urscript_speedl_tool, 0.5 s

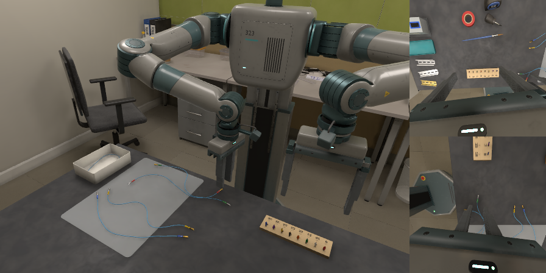R 76 568 734, -1 100 1, -63 0 -77, 33. L 266 438 507, 0 100 0, -91 0 42, 128. Camera 659, 1 49 87, 100 -2 0

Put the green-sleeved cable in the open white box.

speedl(in_tool([0.011, -0.002, 0.051, 0.00, 0.00, 0.00]), a=5) # right
rq_move(196) # right
speedl(in_tool([0.000, 0.000, 0.000, 0.00, 0.00, 0.00]), a=5) # left
rq_move(0) # left
